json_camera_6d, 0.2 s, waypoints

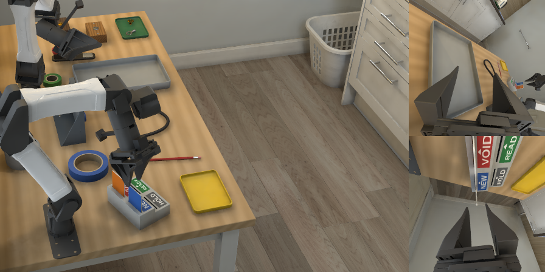R -181 108 1702, 29 91 28, 64 -40 66, 36. L -355 -307 2234, 88 48 -3, -4 1 -100, 75. Camera 1283, 5 -79 -62
{"right": {"position": [-0.181, 0.108, 1.702], "rotation": [-0.714, 0.015, 0.700, 0.636, -0.405, 0.657], "gripper": 0.036}, "left": {"position": [-0.355, -0.307, 2.234], "rotation": [0.481, -0.876, -0.028, -0.035, 0.012, -0.999], "gripper": 0.075}}

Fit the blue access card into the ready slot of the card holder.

{"right": {"position": [-0.185, 0.110, 1.702], "rotation": [-0.676, -0.049, 0.735, 0.694, -0.378, 0.613], "gripper": 0.036}, "left": {"position": [-0.355, -0.307, 2.234], "rotation": [0.481, -0.876, -0.028, -0.035, 0.012, -0.999], "gripper": 0.075}}
